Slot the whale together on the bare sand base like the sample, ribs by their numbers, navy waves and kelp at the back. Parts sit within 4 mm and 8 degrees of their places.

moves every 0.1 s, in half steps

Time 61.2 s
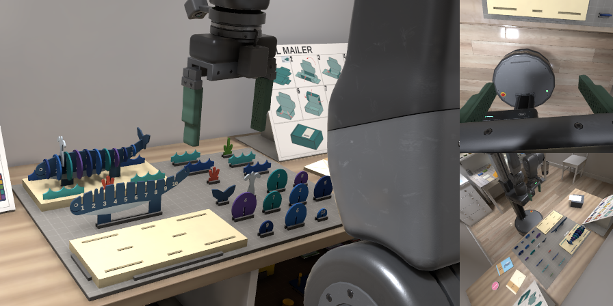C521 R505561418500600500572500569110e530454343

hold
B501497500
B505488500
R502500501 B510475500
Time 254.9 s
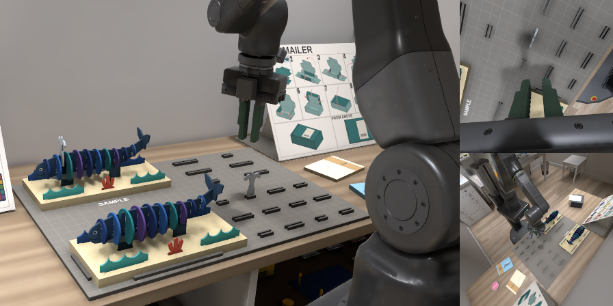C521 R517588496500600500588500452014e537466431

R520534538503538499500
R517540533500538500500
R515546528500538500500
R511550520502536501500
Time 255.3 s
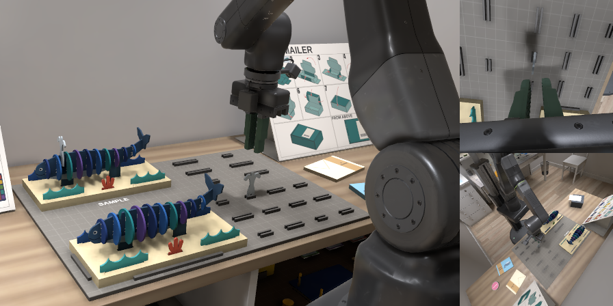C521 R521597504500600500571500430014e535472441

R507548511502530501500
R503544503500524500500
R502528501500514500500
R501510498
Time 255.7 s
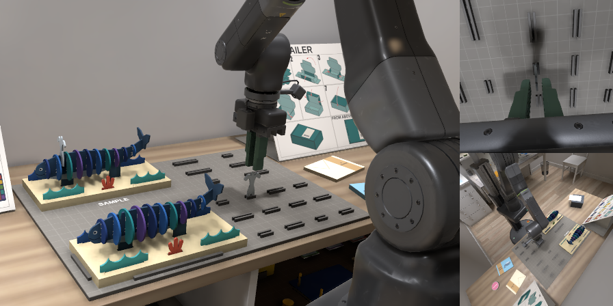C521 R522606506500600500557500418014e533477447

hold
hold
hold
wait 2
R499498497
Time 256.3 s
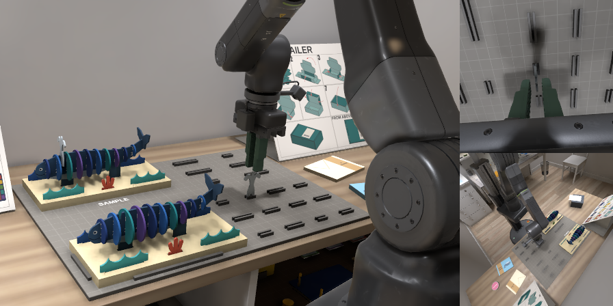C521 R522606506500600500557500418014e533477447

hold
hold
hold
R501514498
R501530498
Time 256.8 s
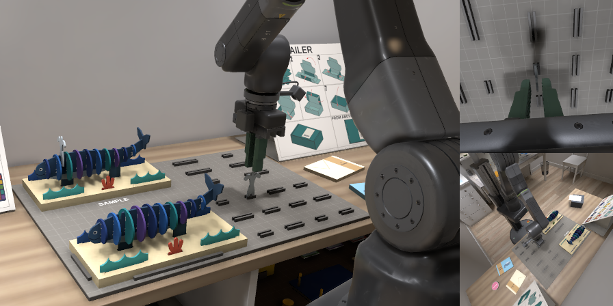C521 R522607506500600500557500418014e533477447

R501536498
R501530498
R503520497
R501508498
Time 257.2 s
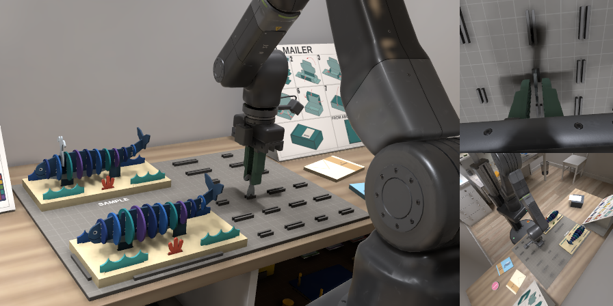C521 R522614506500600500557500418014e531481451

R501502498
hold
R501498498500500500486
R501498498
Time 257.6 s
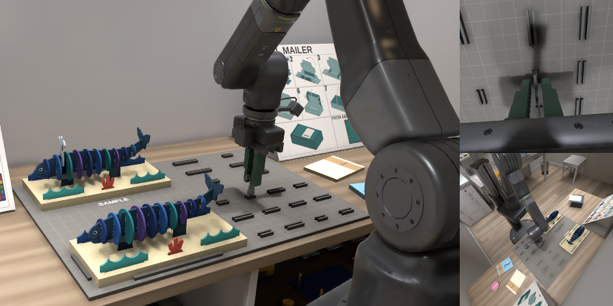C521 R522614506500600500557500418014e531481451

R501500498
hold
hold
hold
R501476498500494500500
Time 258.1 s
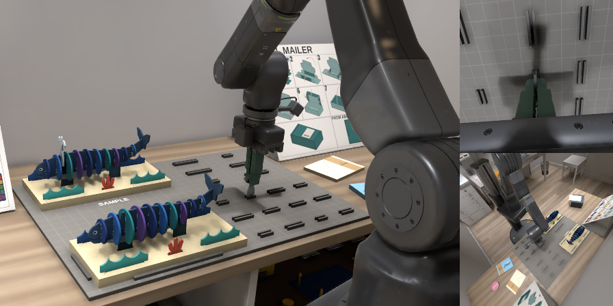C521 R522614506500600500557500418002e531481451

R499448496500486500500
R493426489502476501500
R486418479500466500500
R473424465500462500500
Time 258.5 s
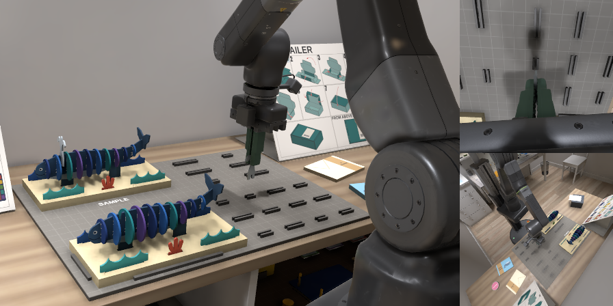C521 R520601504500600500570501429002e534474442

R461436450500460500500
R452450437500460500500
R447458434500460500500
R446468431498462499500
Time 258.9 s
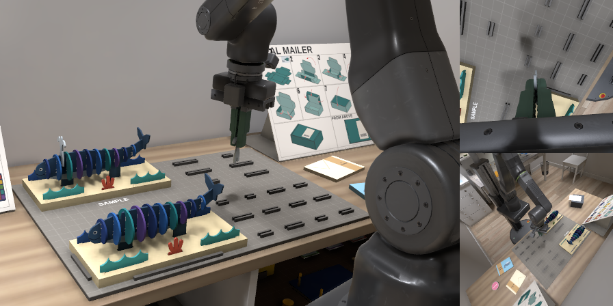C521 R511589492500600501588501453002e534466429

R445474429498462499500
R445480427500460500500
R445482429500460500500
R445486429499462502500
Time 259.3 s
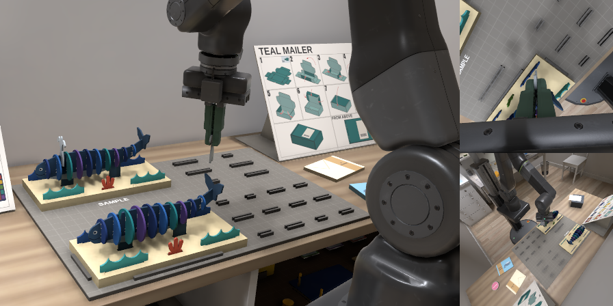C521 R498585477500600501598500480002e532463418

R443486428499462502500
R443486426500460500500
R443488426498460499500
R445490429498462499500
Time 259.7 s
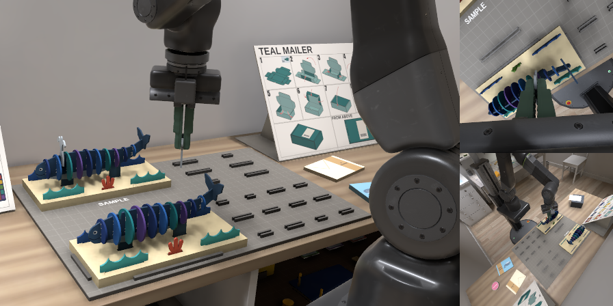C521 R486582461500600501600499509002e530461410

R445492429499462502500
R443496428499460502500
R445504429499460502500
R449522434500462500500
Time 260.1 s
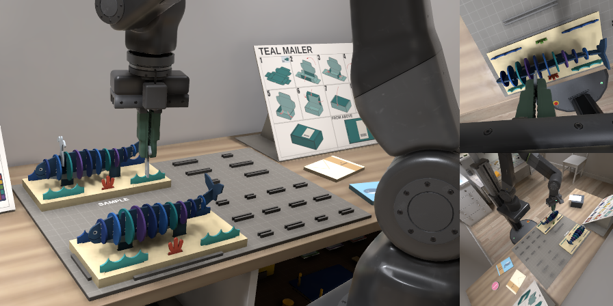C521 R473582446500600501593500538002e526461403

R457538443500464500500
R471546464498472499500
R486542483497482501500
R497526495499492502500
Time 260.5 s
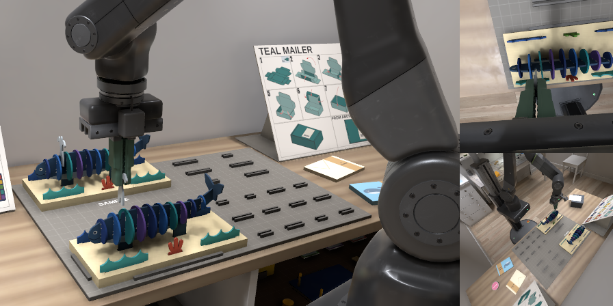C521 R466591438500600500583500556002e518464402

hold
hold
hold
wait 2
R504500501
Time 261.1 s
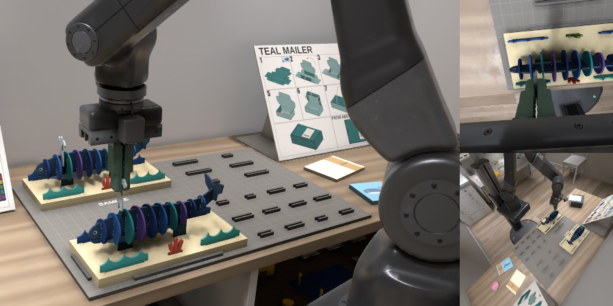C521 R466592438500600500582500557002e517464402

hold
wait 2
R502500501
R502502501
R502506501
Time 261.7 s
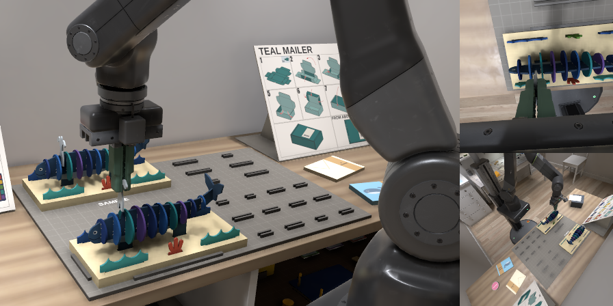C521 R466592438500600500582500557002e517465402

R502510501
R502510501
R502510501
R503510499
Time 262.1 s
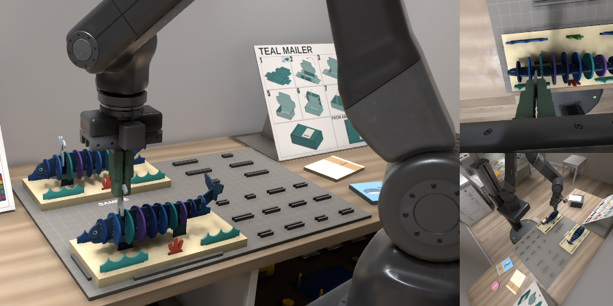C521 R467595438500600500582500557002e515465403

R503510499
R503510499
R502512501
R502512501
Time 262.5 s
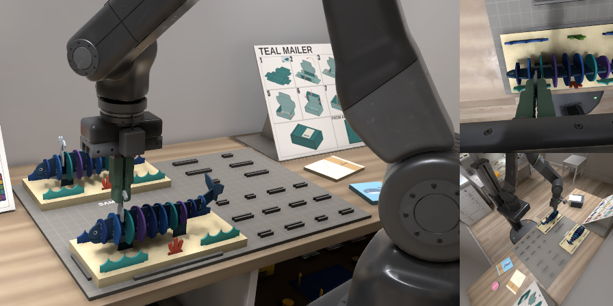C521 R467597438500600500582500557002e514466404

R502512501
R503510499
R503508499
hold
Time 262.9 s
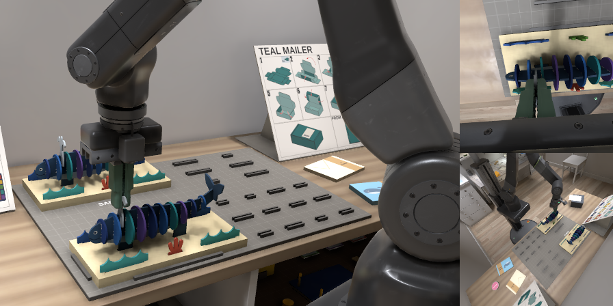C521 R467599438500600500582500557002e512467404

hold
hold
R502500501500500500511
hold
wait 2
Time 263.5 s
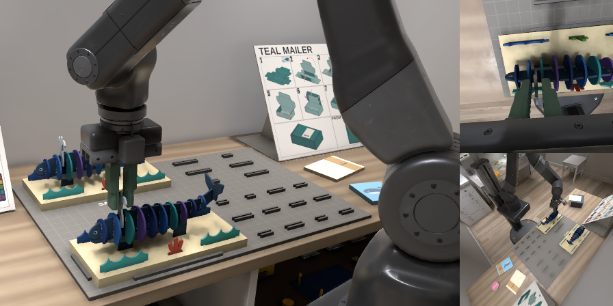C521 R467600438500600500582500557013e512467404

hold
hold
R503488499
R503470499
R502446501500500500540
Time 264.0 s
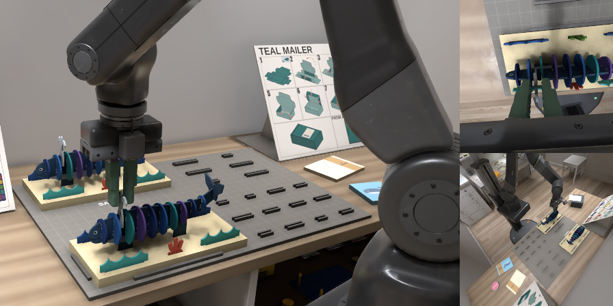C521 R467597438500600500582500557013e514466404

R500426500500500500540
R502412501500500500540
R508408502500500500540
R514418509500500500540
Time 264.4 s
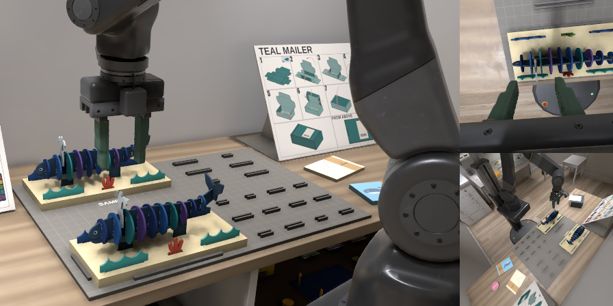C521 R467579439500600500582500557053e526460399

R523436513500500500540
R521460513500500500537
R513482506
hold
